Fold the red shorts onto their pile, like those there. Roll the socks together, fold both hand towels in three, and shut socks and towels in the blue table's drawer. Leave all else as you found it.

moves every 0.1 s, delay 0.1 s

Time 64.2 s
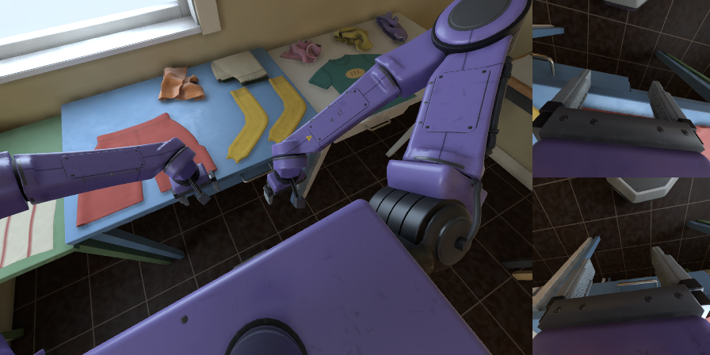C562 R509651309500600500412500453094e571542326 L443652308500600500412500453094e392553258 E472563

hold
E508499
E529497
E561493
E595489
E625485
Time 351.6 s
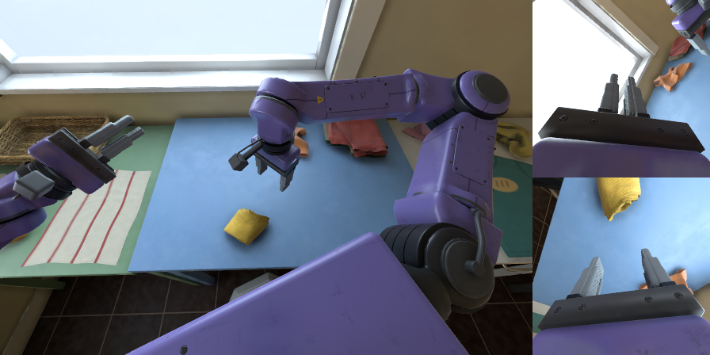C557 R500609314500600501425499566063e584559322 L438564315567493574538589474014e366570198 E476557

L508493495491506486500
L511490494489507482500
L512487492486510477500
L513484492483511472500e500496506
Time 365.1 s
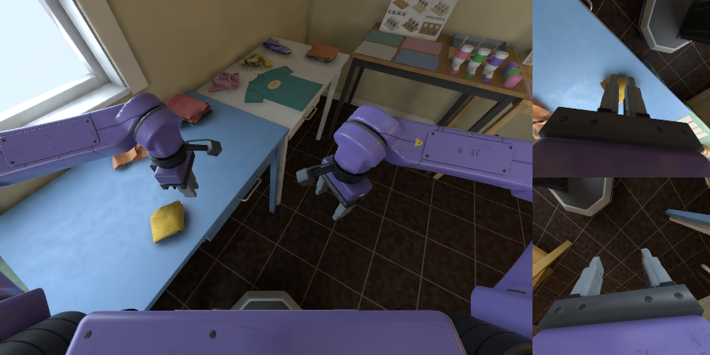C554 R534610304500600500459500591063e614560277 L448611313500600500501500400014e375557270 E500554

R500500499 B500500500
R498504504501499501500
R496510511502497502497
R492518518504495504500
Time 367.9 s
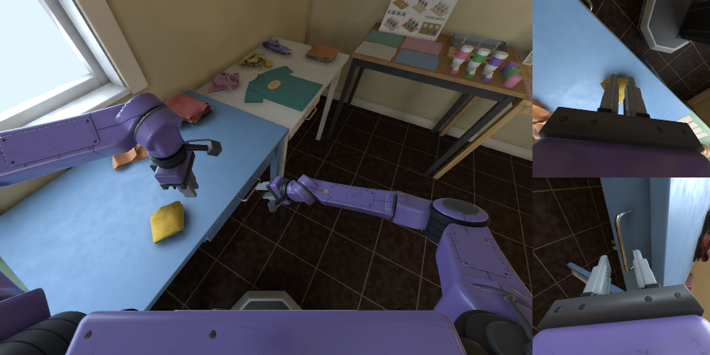C554 R490667348435565539444424534038e596604288 L448611313500600500501500400014e375557271 E500554

R500500501501500501500
hold
R500500500
hold
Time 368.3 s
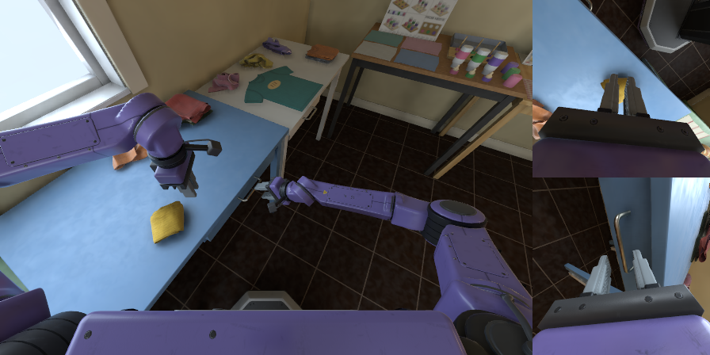C554 R490667348434564539445423533038e596604288 L448611313500600500501500400014e375557271 E500554

hold
R498501501
R496503502
R493507504
R491509506
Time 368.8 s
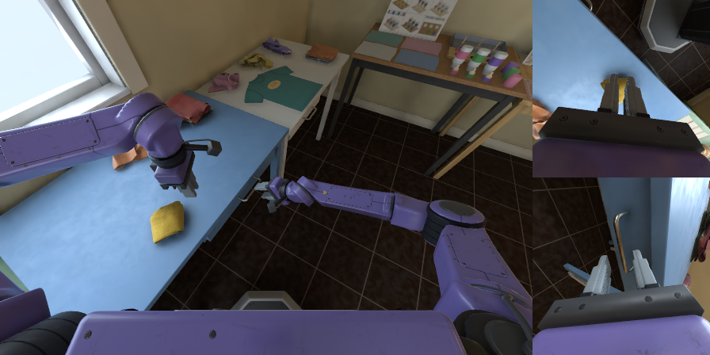C554 R489667348434564539445423533038e594605289 L448611313500600500501500400014e375557271 E500554

R489512508
R487512509
R487513509
R486513509
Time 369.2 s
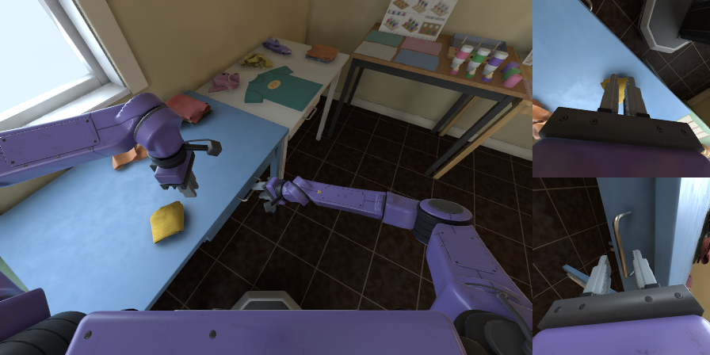C554 R485671351434564539445423533038e590606291 L448611313500600500501500400014e375557271 E500554

R487513508
R488512508
R490510506
R492507505
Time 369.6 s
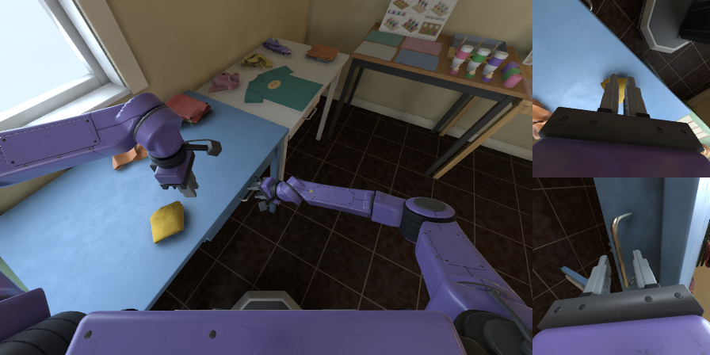C554 R482674353434564539445423533038e585608292 L448611313500600500501500400014e375557271 E500554

hold
hold
hold
R500500500500500500462
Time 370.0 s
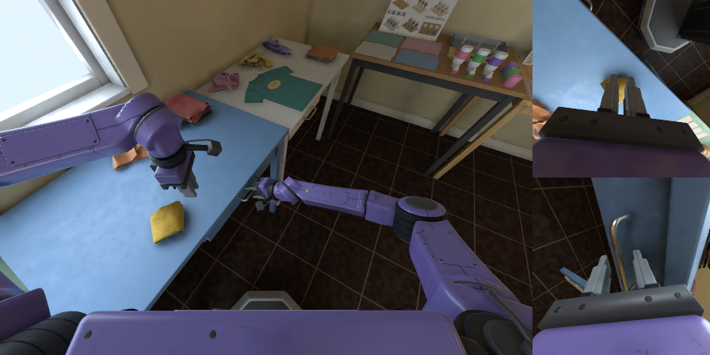C554 R480676355434564539445423533038e582608293 L448611313500600500501500400014e375557271 E500554

hold
hold
hold
hold
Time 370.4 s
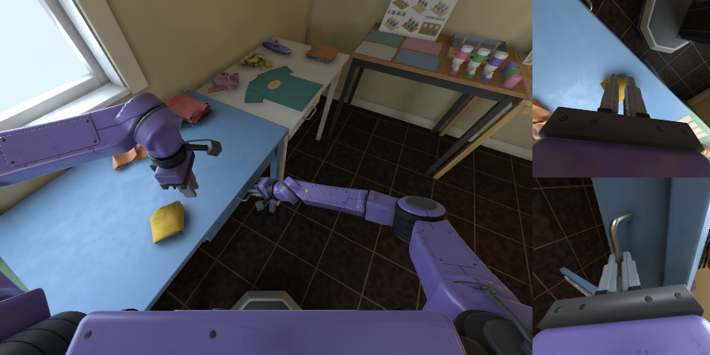C554 R480676355434564539445423532009e582608293 L448611313500600500501500400014e375557271 E500554

hold
R503500498
R506500497
R511500494499500499500
R516500490
R522501487e519500491
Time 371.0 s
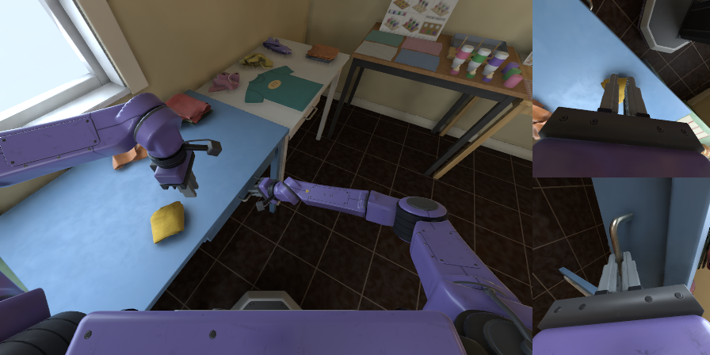C554 R481676354434564540445423532010e584608292 L448611313500600500501500400014e376557271 E500554

R526501484498500498500
R527501484
R527501484498501498500 L502499499
R526501484498501498500
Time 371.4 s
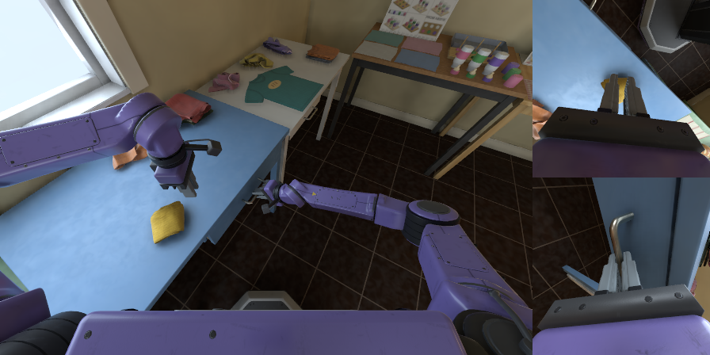C554 R486676351434565539444424532010e589608290 L448611313500600500501500400014e375557271 E500554

R526501484
R526501484498500498500
R527501484498500498500
R527501484498500497500
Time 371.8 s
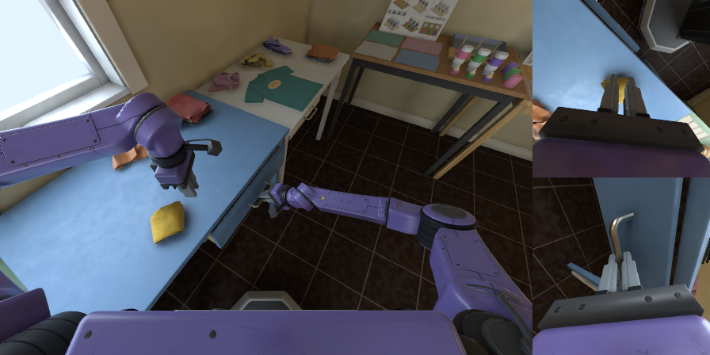C554 R492676347435566539443424533010e595607287 L448611313500600500501500400014e376557271 E500554

R527501483
R527501484
R527501484498501498500
R527501484e519494486
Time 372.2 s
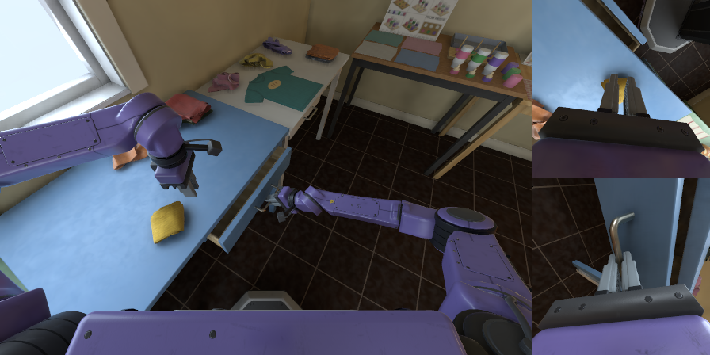C554 R500676342436567538442426534010e602604283 L448611313500600500501500400014e376557271 E500554

R527501483498501497500e519494485
R527501483e519493485
R527501483498500497500e518491486
R526501484
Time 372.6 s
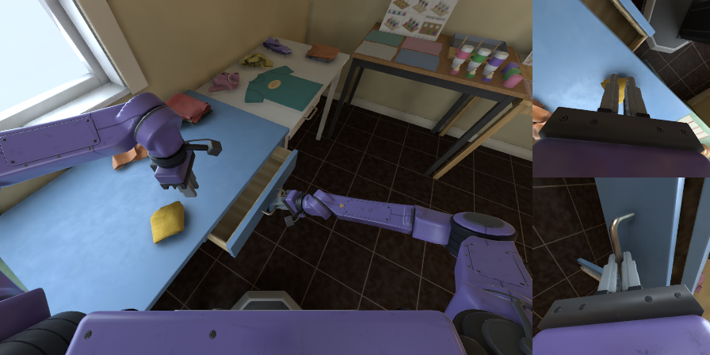C554 R506676339437568538441427534010e606603280 L448611313500600500501500400014e376557271 E500554

R526501484498500498500 L501499498
R526501484498500498500
R526501483
R526501484498501498500
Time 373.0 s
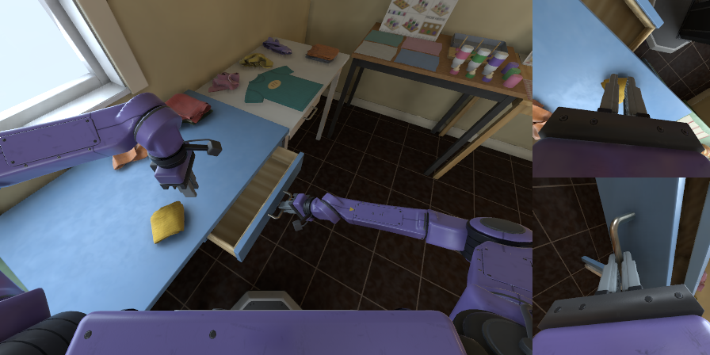C554 R513676335438569537440428535010e612600275 L448611313500600500501500400014e376557271 E500554

R524501485498501498500
R521501487
R517501489498501498500
hold
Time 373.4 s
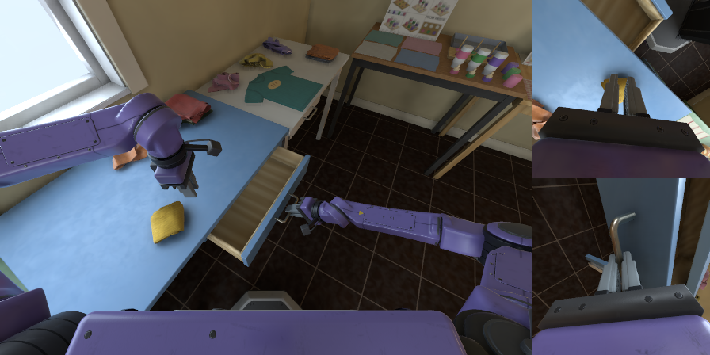C554 R518676331439570537439429535010e615598272 L448611313500600500501500400014e376557271 E500554

hold
R507501495
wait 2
R509501494
R511501493
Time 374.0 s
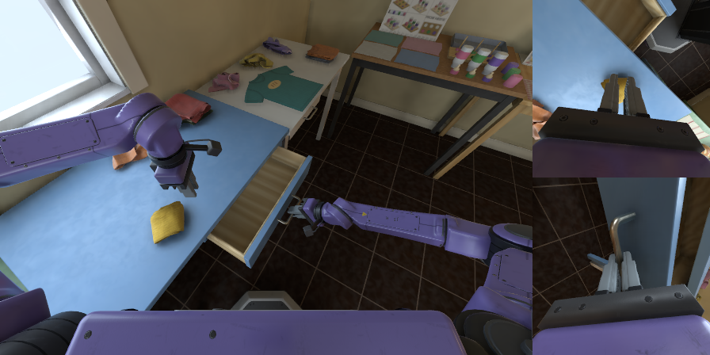C554 R520676331440571536439430536010e616597271 L448611313500600500501500400014e376557271 E500554

R513501491
R513501491498500498500
hold
hold
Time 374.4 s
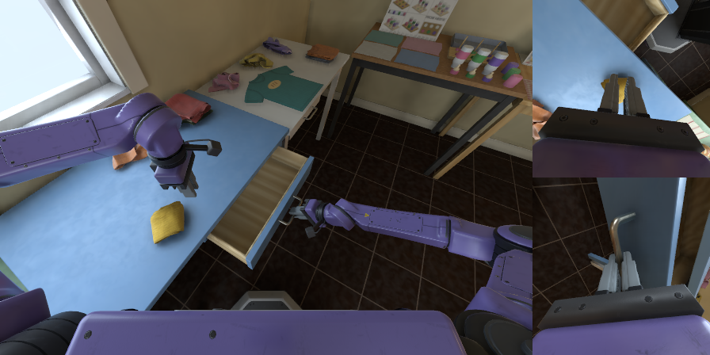C554 R522676329440571536438430536010e617596270 L448611313500600500501500400014e376557271 E500554

hold
hold
R508501494
R510501493
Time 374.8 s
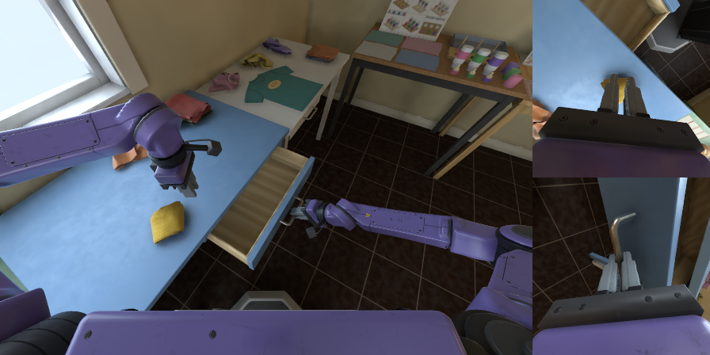C554 R522676329440572536438430536010e617596270 L448611313500600500501500400014e376557271 E500554

R512501492
R514501490498501498500
R516501489
R518501488498501497500
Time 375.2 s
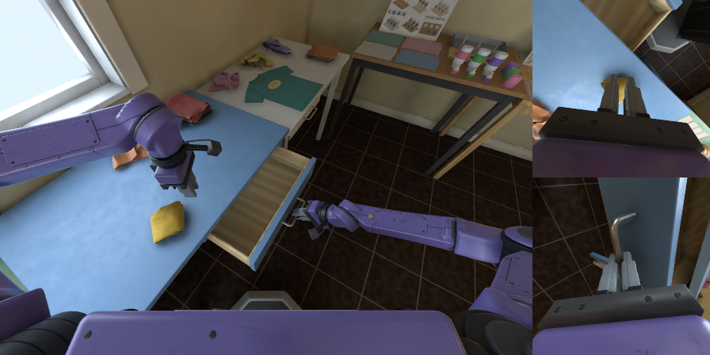C554 R524676328441572536438431536010e618595269 L448611313500600500501500400014e376557271 E500554

R519501487
R520501487498501497500
R520501487498501497500e509494486
R520501487e508495486
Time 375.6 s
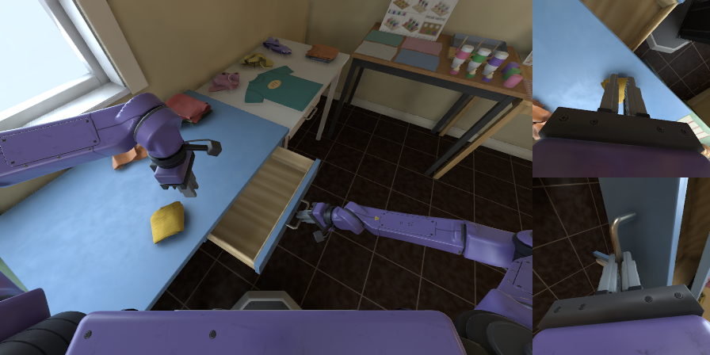C554 R529676325442574535436432537010e621593265 L448611313500600500501500400014e376557271 E500554

R519501487498501497500e507495487
R519501487498501497500e508493487
R519501487497501497500e507492488
R520501487e507493487
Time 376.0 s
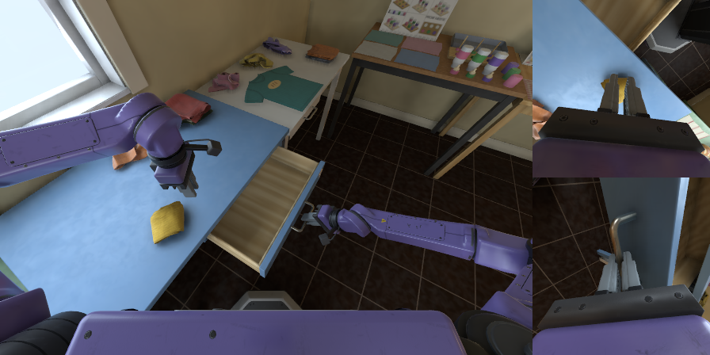C554 R533676322444575534435434538010e623591262 L448611313500600500501500400014e375557271 E500554

R520501487497500497500
R519501487
R518501488498501497500
R517501489498501497500
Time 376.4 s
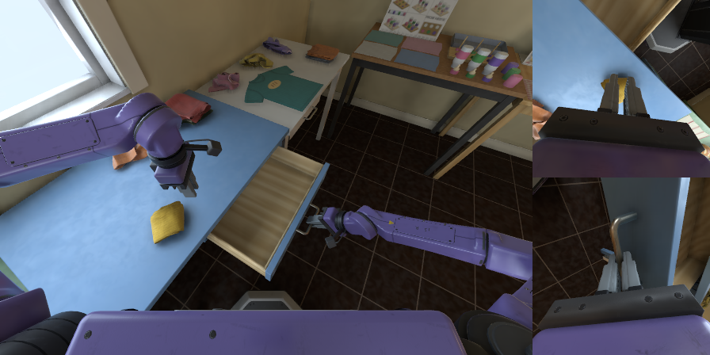C554 R538677320445577533434436538010e625589259 L448611313500600500501500400014e376557271 E500554

R515501490
R514501491
hold
hold
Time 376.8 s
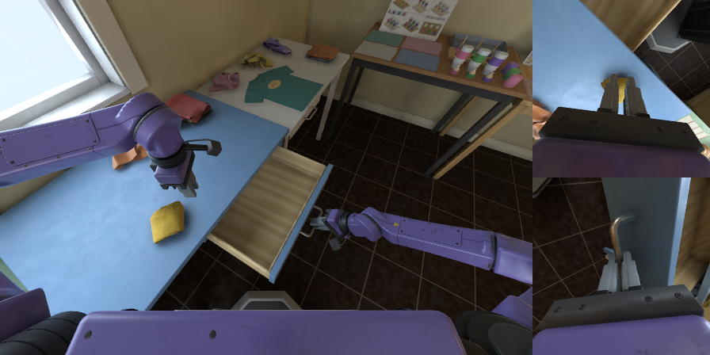C554 R540677318446577533433437539010e626588257 L448611313500600500501500400014e376557271 E500554

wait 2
R503501497
R501501499499501499526
R500501499
hold
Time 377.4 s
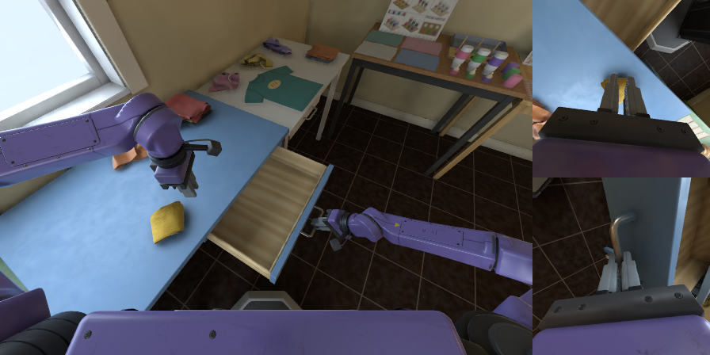C554 R540677318447578532433438540030e625588257 L448611313500600500501500400014e375557271 E500554

hold
hold
R499500501 L499500500
R500499500
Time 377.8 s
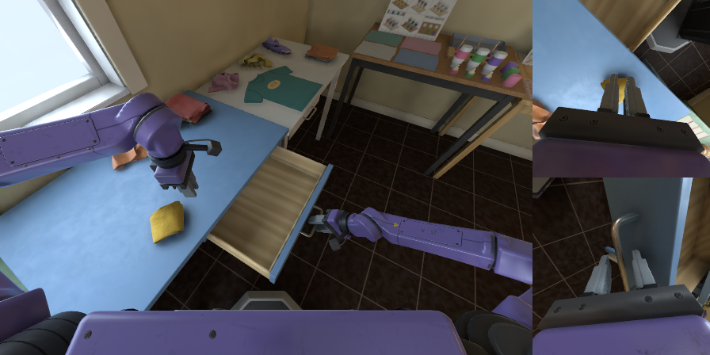C554 R540677318447578532433438540036e625588258 L448611313500600500501500400014e375557271 E500554

R504496498
R509490494500500500503
R516483491 L500500500
R520476488499500500500
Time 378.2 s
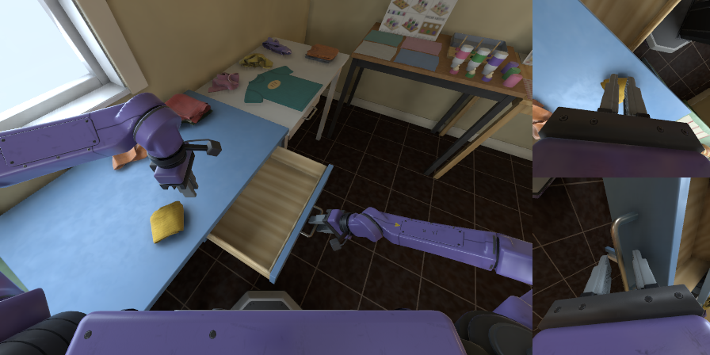C554 R541676318447578532433438540039e625587257 L448611313500600500501500400014e375557271 E500554

R518470489498501499500
R513466491496503498504
R507464494492507496500
R503463495489511495500
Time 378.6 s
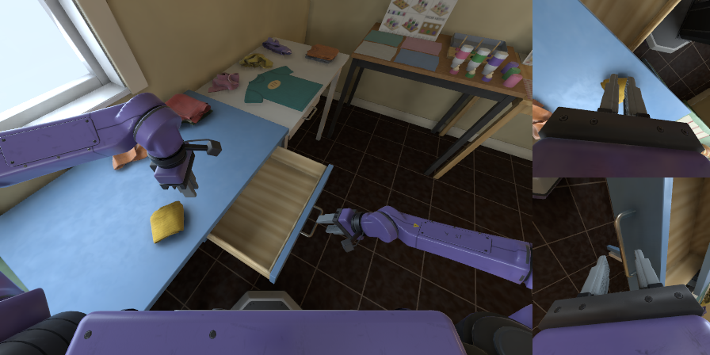C554 R546667315448579532433439542043e628582248 L448611313500600500501500400014e375557271 E500554

R500463496487514494500
R500463496486515493503
R499464496486515493500
R499466496486515493500
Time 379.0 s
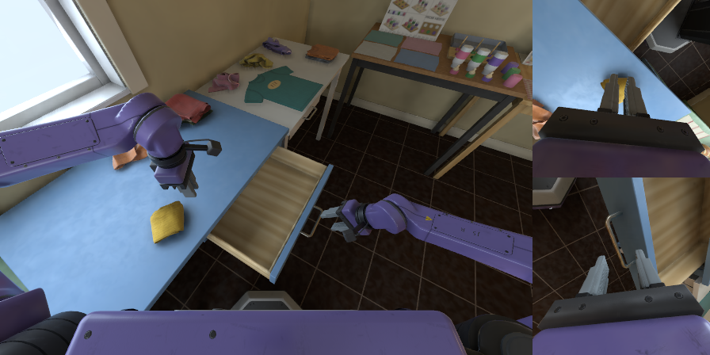C554 R547654313458587526437451560046e629579246 L448611313500600500501500400014e375557271 E500554

R498469495487516493500
R498471496488517494500
R498472496490519495500
R498473497492520496500
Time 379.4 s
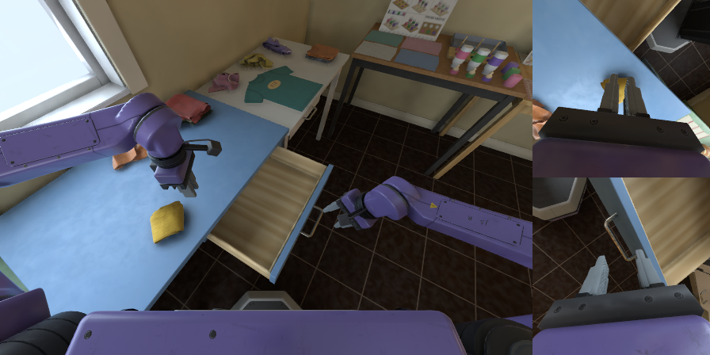C554 R547644312469593520446465577046e628577250 L448611313500600500501500400014e375557271 E500554

R498473497493520496500
R497474497493520496503
R497475497493520496500
R497476496493520496500
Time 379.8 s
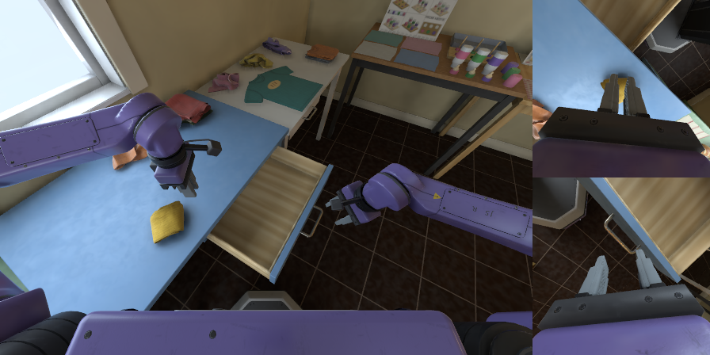C554 R546635311478596518463474589049e627575254 L448611313500600500501500400014e375557271 E500554

R498477496493521496500e494496519
R497477496492521496500
R497478496492521496500
R497479496493520496500
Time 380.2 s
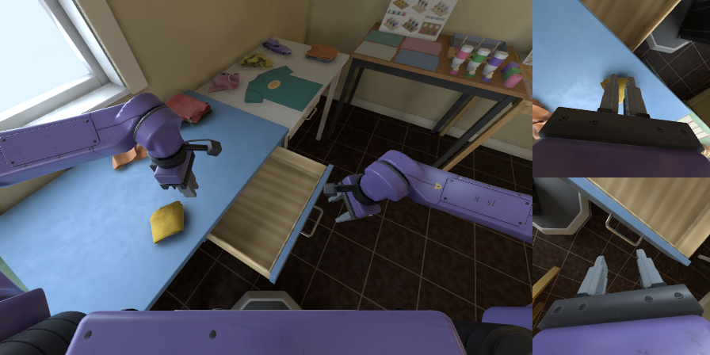C554 R545628309486598515484483597049e625573260 L448611313500600500501500400014e375557271 E500554

R497480496493520496500
R496481496493520496500
R496483496493520496500
R496484495493520496500
